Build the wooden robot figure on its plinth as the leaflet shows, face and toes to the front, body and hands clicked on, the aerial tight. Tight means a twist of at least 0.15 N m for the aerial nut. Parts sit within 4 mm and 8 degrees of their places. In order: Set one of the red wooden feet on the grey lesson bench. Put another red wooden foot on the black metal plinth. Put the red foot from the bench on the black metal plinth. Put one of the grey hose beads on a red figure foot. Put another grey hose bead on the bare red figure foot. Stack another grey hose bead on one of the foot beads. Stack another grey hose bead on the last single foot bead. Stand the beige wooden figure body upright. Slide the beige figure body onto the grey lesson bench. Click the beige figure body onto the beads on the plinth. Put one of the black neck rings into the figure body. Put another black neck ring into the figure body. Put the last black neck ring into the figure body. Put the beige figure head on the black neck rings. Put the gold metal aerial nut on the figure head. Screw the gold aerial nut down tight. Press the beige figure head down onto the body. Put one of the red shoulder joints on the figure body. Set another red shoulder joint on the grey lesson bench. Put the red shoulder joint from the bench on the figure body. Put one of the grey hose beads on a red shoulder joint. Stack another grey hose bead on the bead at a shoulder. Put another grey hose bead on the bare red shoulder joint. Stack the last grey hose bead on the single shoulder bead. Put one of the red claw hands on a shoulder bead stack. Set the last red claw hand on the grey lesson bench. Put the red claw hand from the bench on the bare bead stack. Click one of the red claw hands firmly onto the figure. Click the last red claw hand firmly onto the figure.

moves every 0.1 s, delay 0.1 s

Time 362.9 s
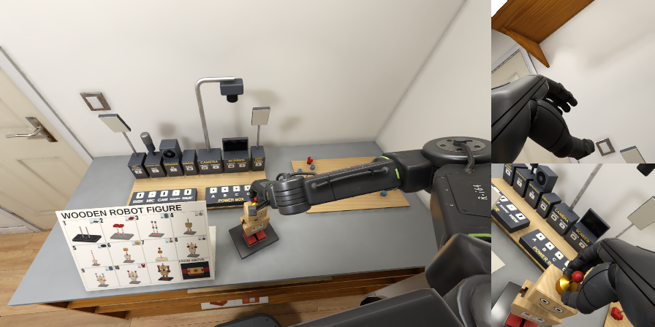C548 R510628330488599497474500596016t509525604i520554605m506554605r492535547l482535543e596566310 L392541314502559580526577442050t513492604i517429606m503430605r489429602l477428592e379569202 E488548

hold
Rt512521492i498488496
hold
hold
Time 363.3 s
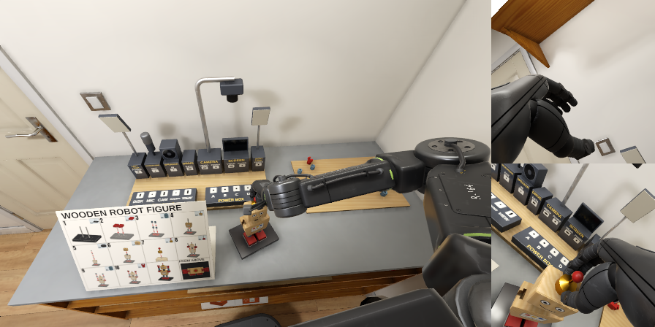C548 R510628330488599498481500598016t509525604i521554605m506554605r492536547l481535543e594567311 L392541314502559580526577442050t513492604i517429606m503430605r489429602l477428592e379569202 E488548

R501499499t506511497i498494498m499494498
R501498499500499500500t499500500i499500500m500500501
R501498499500493500500t499499500i500501500m500501500
R500498499500485500500t500499500i500501500m500502500e509491496
R500498499500473500500t501498500i500502500m500502500
